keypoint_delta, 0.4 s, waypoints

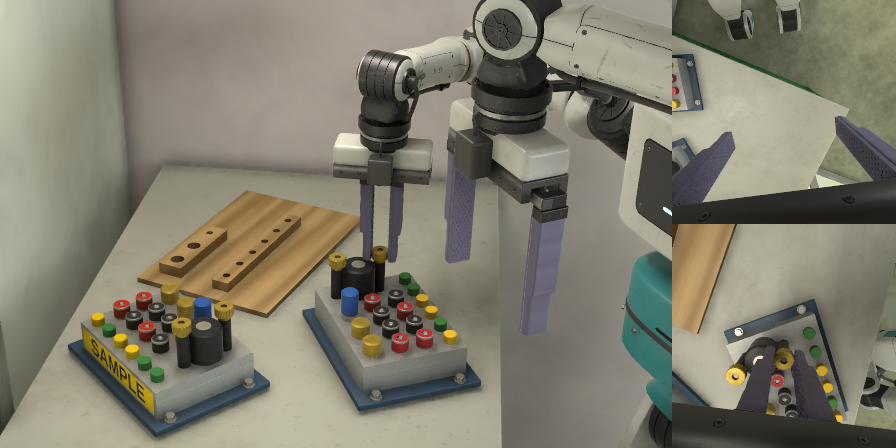R 69 774 1363, 0 100 0, 99 0 -16, 23. L 155 551 909, 0 100 0, 40 0 -91, 128. Base. Camera 894, 0 47 88, 100 -1 0

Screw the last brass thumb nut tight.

R500501500485500503515500498 L501499500 B500500500
